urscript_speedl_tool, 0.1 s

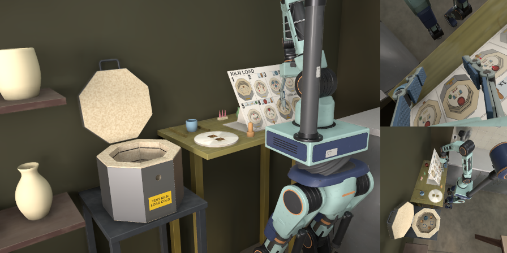R 461 340 1496, 1 97 -25, -100 -2 -9, 78. Base. Camera 1370, -1 28 96, 100 5 0

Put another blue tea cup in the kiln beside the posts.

speedl(in_tool([-0.091, -0.213, -0.018, 0.01, 0.05, 0.13]), a=5)
rq_move(110)
set_base([0.000, 0.000, 0.00])
